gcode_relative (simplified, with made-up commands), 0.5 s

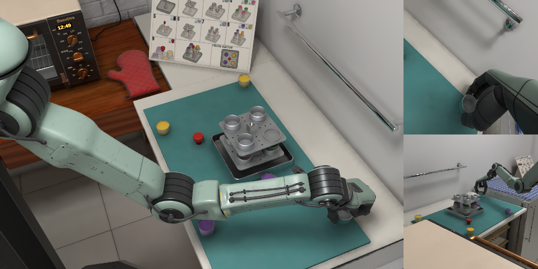R 789 -52 863, 1 0 -100, 92 39 0, 39, tips 19 25 149, 31 83 150, 8 84 150, -13 48 76. Camera 385 -657 1866, 5 69 -72, 99 -13 -6

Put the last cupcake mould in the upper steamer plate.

G91 G1 X-49.0 Y94.9 Z45.5 A0.2 B0.2 C4.7 S24.0
M100 (thumb) 0.3 1.7 -0.5
M100 (index) -0.5 -1.0 -0.5
M100 (middle) 0.0 -1.9 -0.7
M100 (ring) 0.0 1.4 -4.4
